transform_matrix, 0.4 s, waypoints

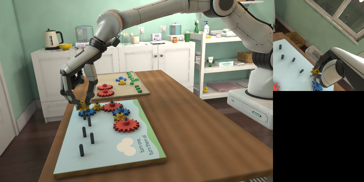R 878 73 93, 0 0 -100, 99 15 0, 13, tips 22 48 176, 33 82 178, 8 82 177, -14 60 80, -31 60 72. Base. Camera 798 786 348, -15 -94 -31, -98 18 -5
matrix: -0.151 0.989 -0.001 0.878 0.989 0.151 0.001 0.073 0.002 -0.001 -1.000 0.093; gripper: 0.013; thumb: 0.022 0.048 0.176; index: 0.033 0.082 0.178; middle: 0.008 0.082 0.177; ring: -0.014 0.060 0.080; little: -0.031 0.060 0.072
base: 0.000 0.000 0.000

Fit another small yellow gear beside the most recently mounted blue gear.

matrix: -0.106 0.994 0.014 0.877 0.994 0.106 0.006 0.069 0.004 0.015 -1.000 0.083; gripper: 0.000; thumb: 0.023 0.061 0.172; index: 0.032 0.075 0.176; middle: 0.008 0.076 0.174; ring: -0.015 0.061 0.079; little: -0.030 0.059 0.072
